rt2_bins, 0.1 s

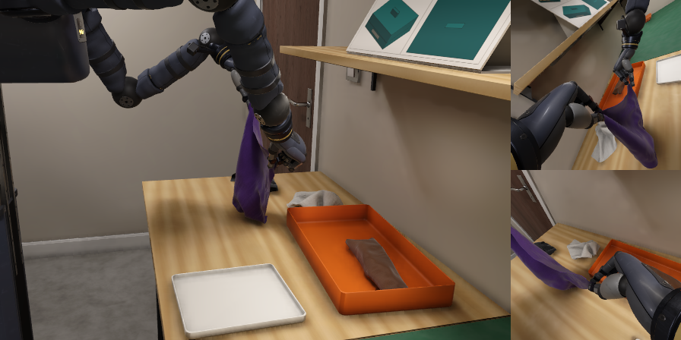R 550 -66 197, -26 56 -78, 96 24 -15, 0, tips 15 40 125, 17 52 126, 6 45 63, -10 43 56, -22 42 51. L 529 119 313, 19 -25 -95, -62 72 -31, 0, tips 15 -40 125, 18 -53 126, 6 -45 63, -10 -43 56, -22 -42 51. Base. Camera 265 -1173 520, 20 94 -28, 98 -20 2

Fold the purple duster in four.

0 129 123 134 122 127 127 255 128 128 128 128 128 128 128 128 128 128 128 128 128 128 128 129 127 128 128 127 118 254 128 128 128 128 128 128 128 128 128 128 128 128 128 128 128 128 128 128
